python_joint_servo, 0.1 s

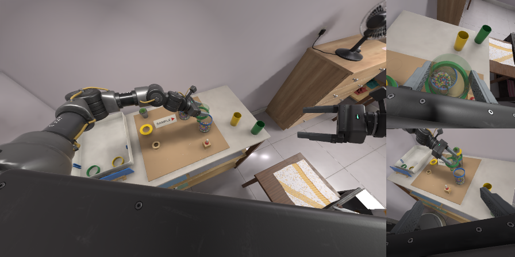R joints 76 93 -74 129 -37 24 -106, 414 -334 1235, 36 75 -55, 90 -43 1, 110. L joints 66 28 -86 95 -29 -19 -103, 605 12 1036, 42 -65 -63, -84 -54 0, 73. Torso joints 903. Base. Head 7 57. Camera 119 8 1586, 54 6 -84, 12 -99 0
right.servo_j([1.320, 1.618, -1.299, 2.254, -0.645, 0.414, -1.843])
right.gripper.move(0.110)
left.servo_j([1.146, 0.490, -1.508, 1.650, -0.505, -0.338, -1.800])
left.gripper.move(0.073)
torso.move(0.903)
base.move(0.000, 0.000, 0.000)
head.move(0.119, 0.999)

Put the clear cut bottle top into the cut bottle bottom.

right.servo_j([1.320, 1.618, -1.299, 2.255, -0.645, 0.413, -1.842])
left.servo_j([1.069, 0.483, -1.491, 1.611, -0.326, -0.304, -1.915])
